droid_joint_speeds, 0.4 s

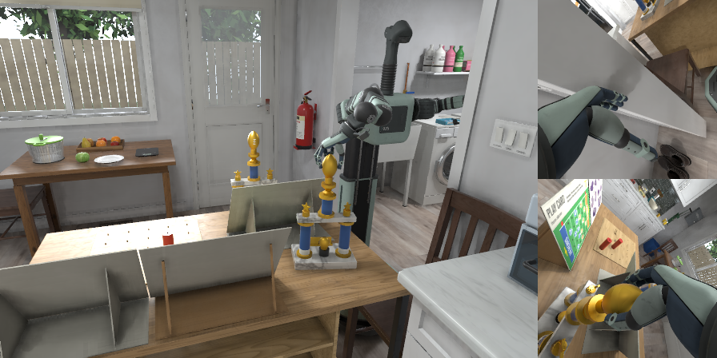R joints 115 10 -30 41 56 -72 41, 524 -537 1155, -1 -1 -100, -48 -88 2, 48, tips 13 7 104, 20 67 106, 4 68 105, -8 35 48. L joints 98 132 100 136 72 -27 -117, 218 400 1048, 0 1 -100, -77 64 0, 81, tips 13 10 103, 18 -89 104, 3 -90 105, -11 -90 102. Torso joints 811. Base. Camera 1507 -1069 1507, -89 29 -34, 31 95 1

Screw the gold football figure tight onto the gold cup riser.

[1.00, 0.38, 0.72, 1.34, -0.45, 1.65, -0.74, 0.25, 0.000, -0.015, 0.000, 0.001, 0.021, 0.000, -0.001, 0.020, 0.001, 0.000, -0.004, 0.013, 0.00, 0.00, 0.01, 0.01, 0.00, 0.00, 0.01, 0.00, 0.000, 0.000, 0.000, 0.000, 0.000, 0.000, 0.000, 0.000, 0.000, 0.000, 0.000, 0.000, 0.000, 0.000, 0.000, 0.000]
